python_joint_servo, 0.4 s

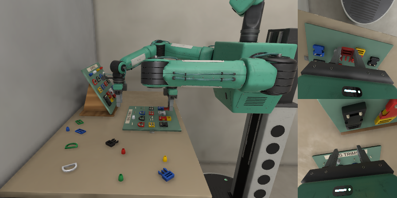R joints 98 27 -109 83 -81 76 -126, 666 -140 84, 0 1 -100, 0 -100 -1, 57. L joints 89 -2 -100 108 86 -81 -66, 367 -133 63, 0 1 -100, -7 100 1, 37. Torso joints 581. Base. Camera 493 850 453, 0 -95 -33, -100 -1 2
right.servo_j([1.702, 0.478, -1.896, 1.451, -1.421, 1.318, -2.206])
right.gripper.move(0.057)
left.servo_j([1.562, -0.037, -1.742, 1.881, 1.505, -1.422, -1.151])
left.gripper.move(0.037)
torso.move(0.581)
base.move(0.000, 0.000, 0.000)

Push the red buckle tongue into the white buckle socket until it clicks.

right.servo_j([1.702, 0.477, -1.896, 1.451, -1.422, 1.318, -2.205])
left.servo_j([1.525, -0.115, -1.772, 1.845, 1.464, -1.403, -1.164])
left.gripper.move(0.000)
